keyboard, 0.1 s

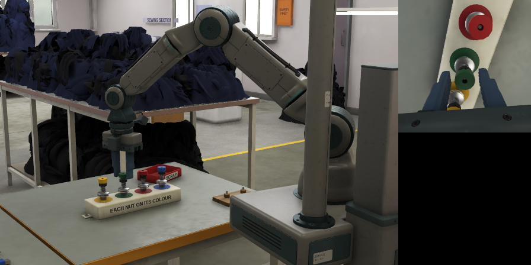R -217 448 1558, 1 100 0, 84 -1 -54, 36. Base. Camera 1373, 0 21 98, 100 0 0

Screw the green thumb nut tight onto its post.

> q11
